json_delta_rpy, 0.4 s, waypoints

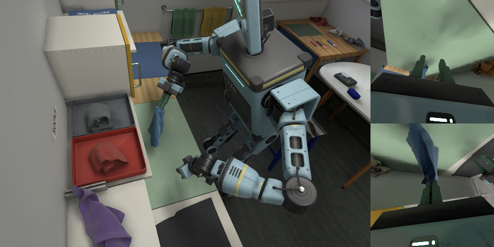R 471 -56 265, 54 42 -73, -61 79 0, 3. L 453 220 136, 18 -51 -84, 94 33 0, 35. Base. Camera 697 667 1012, -30 -59 -75, -93 35 10

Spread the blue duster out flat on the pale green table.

{"right": {"position": {"x": -14.3, "y": -1.4, "z": 67.6}, "rotation": {"roll": 1.4, "pitch": -1.9, "yaw": 7.8}, "grip": 0.00}, "left": {"position": {"x": -0.2, "y": 0.3, "z": -0.5}, "rotation": {"roll": -0.1, "pitch": 0.0, "yaw": -1.0}}, "base": {"forward": -0.2, "left": 0.3, "turn_left": 0.0}}
